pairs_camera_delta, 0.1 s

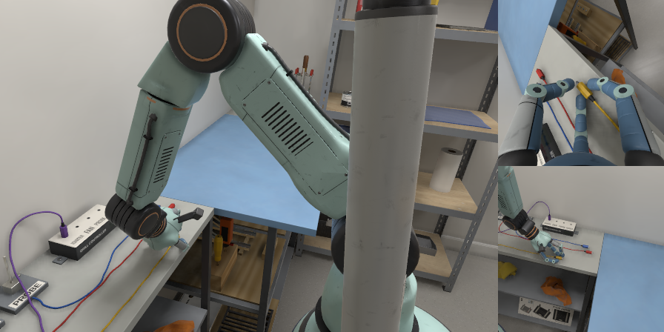R -184 175 863, 10 36 93, -20 92 -33, 23, tips 0 -20 147, 17 10 146, -17 10 147. Base. Camera 556, 7 -90 -42

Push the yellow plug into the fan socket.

position x=+0 y=+0 z=+1 rotation rx=+0.0 ry=-0.1 rz=+0.0 grip=+1 thumb thumb_x=+0 thumb_y=+0 thumb_z=+0 index index_x=+0 index_y=+0 index_z=+1 middle middle_x=+0 middle_y=+0 middle_z=+0
